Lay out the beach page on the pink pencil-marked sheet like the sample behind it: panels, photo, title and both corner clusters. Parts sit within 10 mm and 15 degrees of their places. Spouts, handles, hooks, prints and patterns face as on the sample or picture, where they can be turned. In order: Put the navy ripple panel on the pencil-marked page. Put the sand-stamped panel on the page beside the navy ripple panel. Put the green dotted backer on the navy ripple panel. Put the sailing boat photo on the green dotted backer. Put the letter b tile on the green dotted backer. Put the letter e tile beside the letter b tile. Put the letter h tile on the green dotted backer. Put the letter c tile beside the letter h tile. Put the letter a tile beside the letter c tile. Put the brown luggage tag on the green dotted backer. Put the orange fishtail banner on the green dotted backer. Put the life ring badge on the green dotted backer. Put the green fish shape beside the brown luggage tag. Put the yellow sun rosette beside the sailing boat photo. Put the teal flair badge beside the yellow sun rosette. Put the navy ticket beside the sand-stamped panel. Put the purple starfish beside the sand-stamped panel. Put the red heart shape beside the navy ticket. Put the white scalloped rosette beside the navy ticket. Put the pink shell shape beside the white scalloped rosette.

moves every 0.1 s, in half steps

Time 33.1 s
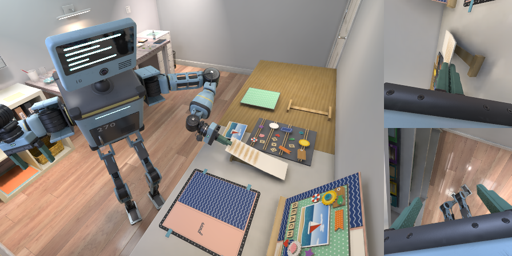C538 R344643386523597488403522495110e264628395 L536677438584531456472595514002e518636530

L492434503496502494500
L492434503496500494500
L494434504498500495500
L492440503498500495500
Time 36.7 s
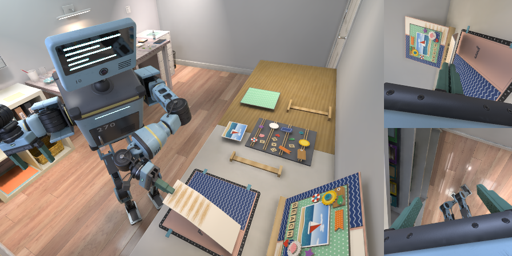C538 R343643386523597488403522495110e264628395 L473661361583536457468593516002e477630443

L486550497506500511500
L489552500508500512500
L491550501505500513500
L495552502505500513500e500520500
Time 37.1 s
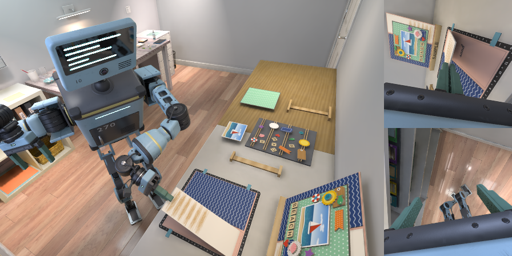C538 R344643386523597488403522495110e264628395 L470673361579545459460589520002e476636442

L497552503506500511500
L495552502508500512500
L495548502505500513500
L495544502506500511500
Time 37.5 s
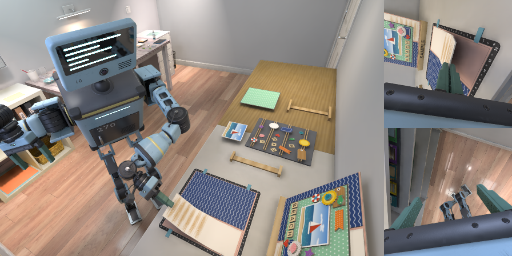C538 R344643386523597488403522495110e264628395 L469683361575554461452584524002e476641442

L497534503505500509500
L497522503502500505500
L499510502501500503500
hold
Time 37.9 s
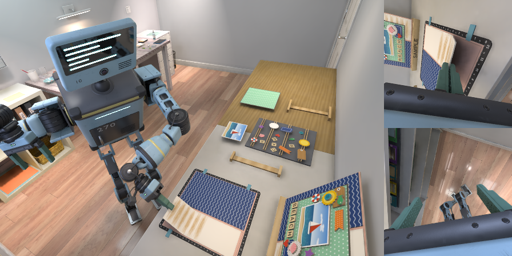C538 R344643386523597488403522495110e264628395 L469688362573557462449582526002e476644443

hold
L499498502
L497500503500500500512
L499508502
L500516500
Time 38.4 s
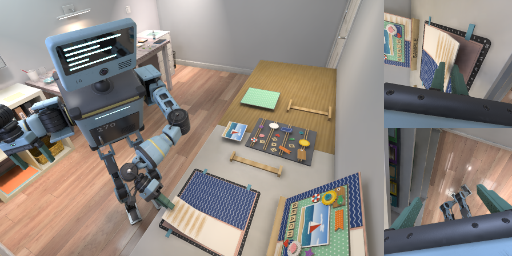C538 R344643386523597488403522495110e264628395 L469688362573557462449582526014e476644443

L500524500
L497528501
L497528503
L497524503e497508501
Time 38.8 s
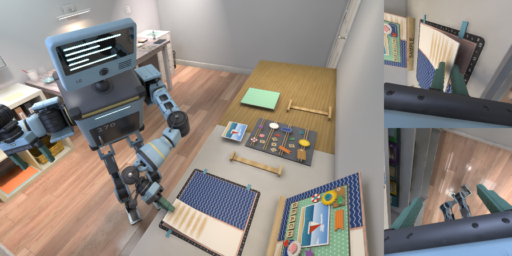C538 R344643386523597488403522495110e264628395 L468693362573557462449582526014e475647443

L495516502505502509500e502500501
L492506503510502519500e509494504
L489502506512500524500
L484502508512500524500
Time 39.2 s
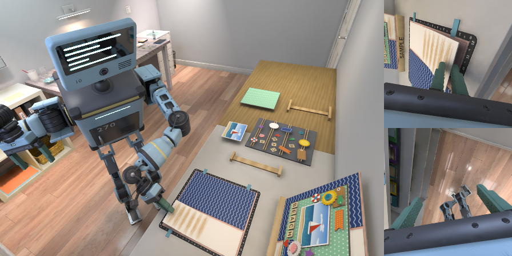C538 R344643386523597488403522495110e264628395 L467696363565567465440574531014e476647443

L484502508511500520500
L486500507508500516500
L492500503505500509500
hold
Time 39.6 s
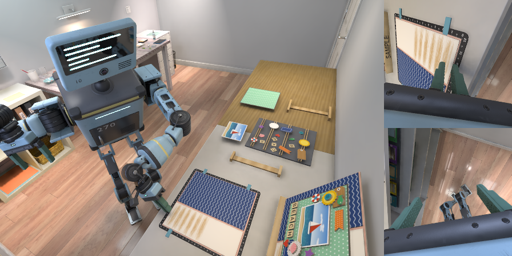C538 R344643386523597488403522495110e264628395 L464696364557576470432565535014e477647444

hold
hold
L499488502
L497472503
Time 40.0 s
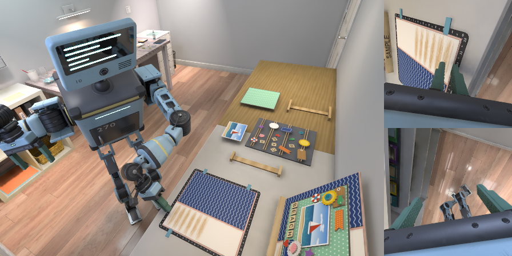C538 R344643386523597488403522495110e264628395 L464694365557576470432565535014e477647444

L491452505
L489442506
L491448505
L494466504
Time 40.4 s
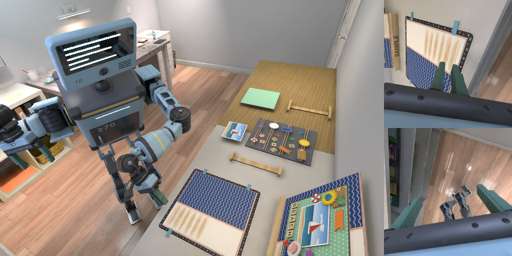C538 R344643386523597488403522495110e264628395 L461684366557576470432564536014e478642443

L497482503
hold
hold
hold
B500500502
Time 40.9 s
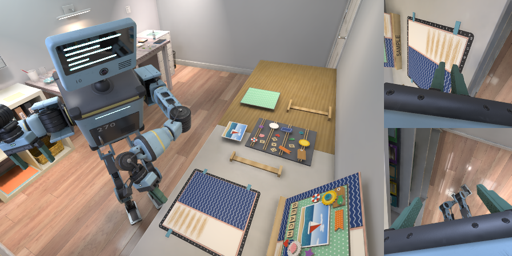C538 R344643386523597488403522495110e264628395 L461682366557576470432565535014e478641443

B500501508
B500502518
B500502528
B500503537
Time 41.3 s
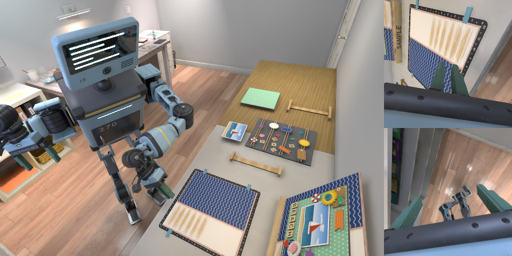C538 R351643385524597490403522489110e270628391 L470682372559576473430565531014e481641449

B500504545
B500505554
L502500501 B500505560
B500505566
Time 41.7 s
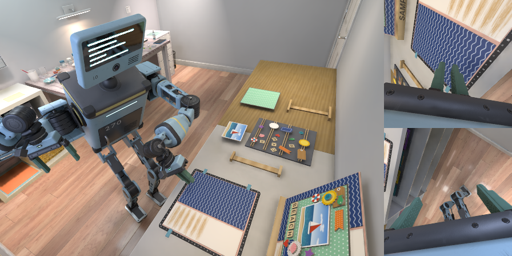C538 R372643384525597494406522473110e289628377 L491682391562576483426565519014e488641467

B500506572
B500506576
B500507579
B500507581
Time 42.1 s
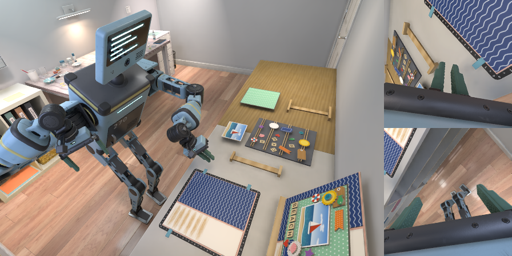C538 R400643388526597500415522452110e320628363 L514682423564576498424564502014e494641496

B500507582
B500507582
B500507580
B500506577
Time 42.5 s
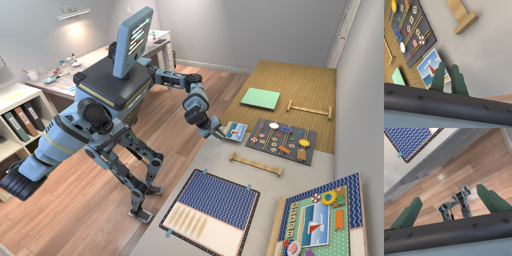C538 R428643400525597506429522433110e357628356 L530682461563576514425564483014e493641527

B500506573
B500506568
B500505563
B500505556
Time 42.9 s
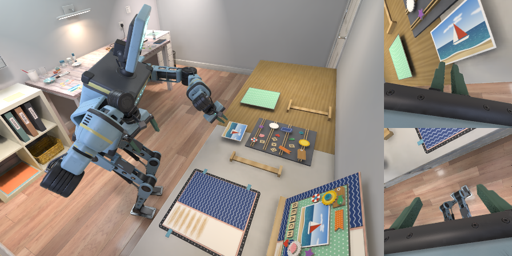C538 R448643414523597511444522420110e388628357 L536682495559576526430564468014e486641553

B500504549
B500503540
B500503532
B500502522
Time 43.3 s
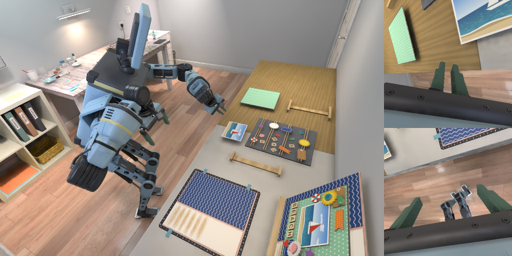C538 R458643424522597513454522414110e407628361 L536682514556576533434564461014e479641567

B500501513
hold
hold
hold
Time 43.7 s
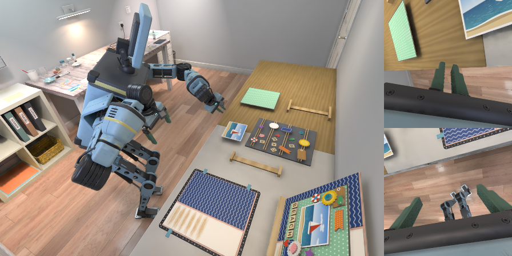C538 R459643425522597514455522414110e410628362 L536682516555576534435565460014e478641570

hold
L507496514500506500503
L518492529498514499500
L533486557498524499500
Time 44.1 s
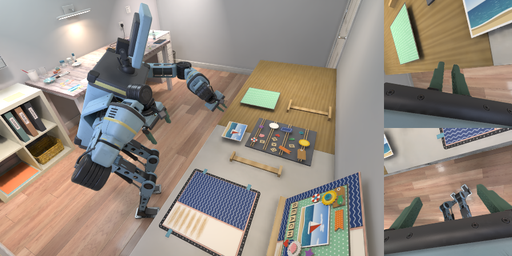C538 R459643425522597514455523414110e410628362 L538681520558576529432564464017e478640574

L546482577497534501500
L555482594496540498500
L559486600497544497500
L560494602498544495500e463496608
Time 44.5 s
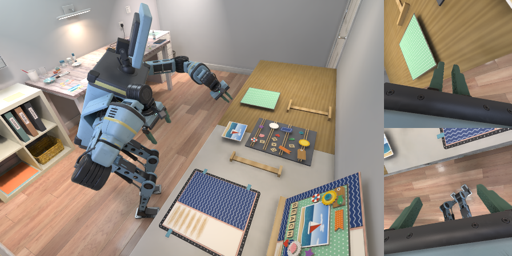C538 R459643425522597514455523414110e410628362 L551678541564576509426565485017e473639597

L560498602497544492500
L558506601497544490500
L558514601500544489500
L556518596499542487500
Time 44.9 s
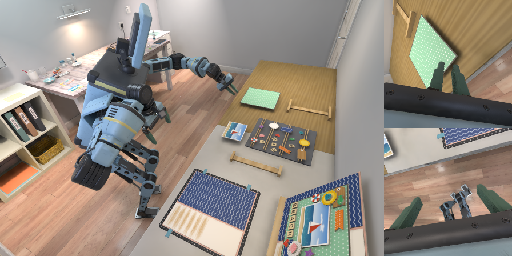C538 R459643425522597514455523414110e410628362 L563679563569571487429570508017e464641615

L553522588499540487500e472510536
L546526579501536487500e486510518
L542522571501530487500e494518504
L535522562499524487500
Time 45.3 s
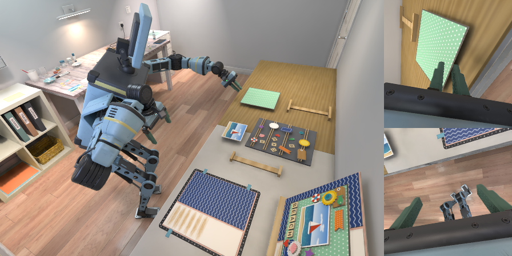C538 R459643425522597514455523414110e410628362 L573685580570565470440576523017e461644620

L525520545500518489500
L516514530501514492500
L507506514
hold
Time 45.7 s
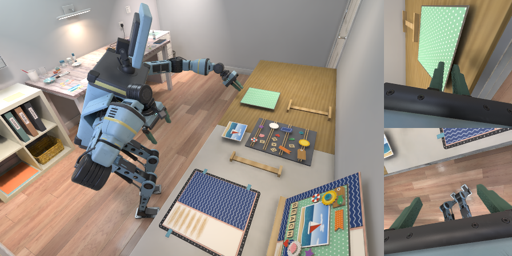C538 R459643425522597514455522414110e410628362 L576687586570561464446579528017e461649618

hold
hold
hold
L506508496496500494500
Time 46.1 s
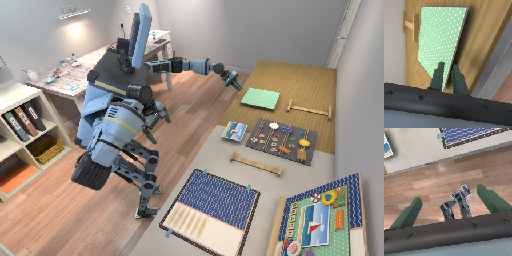C538 R459643425522597514455522414110e410628362 L576687586571561464446579528017e461649618

L510518496493500486500
L513530495490502481500
L516530493489500478500
L518528492490498481500
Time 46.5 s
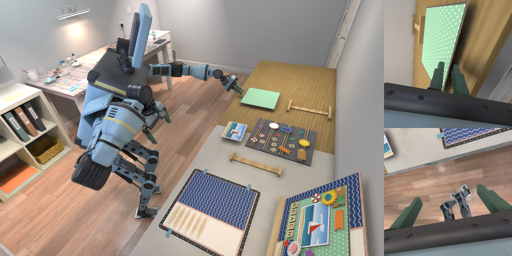C538 R459643425522597514455522414110e410628362 L579693584578548460457588522017e460657617

L521520491495500487500
L522514489
L522510489499500497500
L519506490
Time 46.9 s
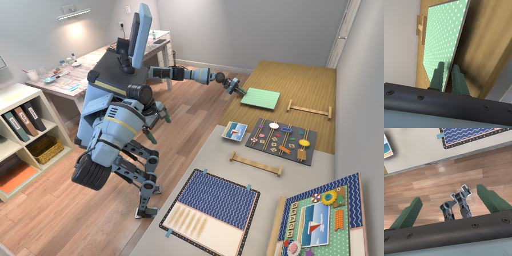C538 R459643425522597514455522414110e410628362 L583696582580544459461590520017e463662610

L516506493
hold
L503500497
hold
L500500500500500500493
